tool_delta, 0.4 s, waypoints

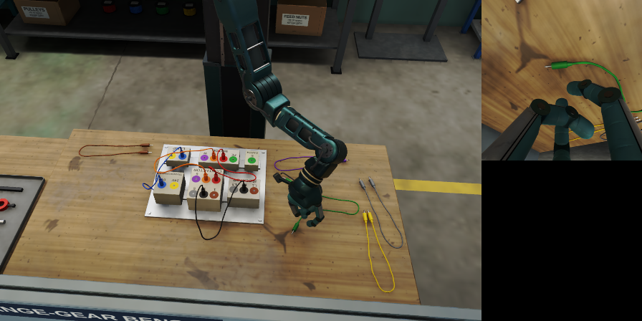R 183 965 571, 8 98 -17, 93 -2 36, 26, tips 0 29 107, 15 9 152, -15 9 152. Base. Camera 1866, 0 77 63, 100 0 0

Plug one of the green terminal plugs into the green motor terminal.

R516507487531501470499t500500498i500500500m500500500 B500500500
